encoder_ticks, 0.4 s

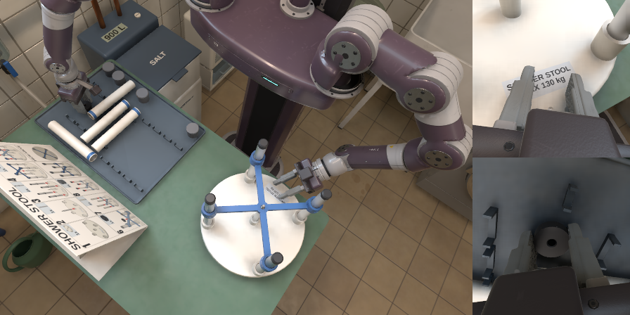R joints 39 70 40 49 0 21 25, 383 -454 27, 0 0 -100, -90 -43 0, 37. L joints 90 91 29 95 83 45 138, 216 236 46, 70 -47 -53, -55 -83 0, 36. Torso joints 927. Base. Camera 617 243 968, -39 -18 -90, -60 79 10
2496,2841,2500,2607,2050,2292,2335,37,3078,3087,2377,3128,2997,2558,3614,36,927,0,0,2048

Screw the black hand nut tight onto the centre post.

2477,2707,2535,2704,2041,2309,2246,27,3070,3089,2377,3123,3009,2556,3612,36,927,0,0,2048
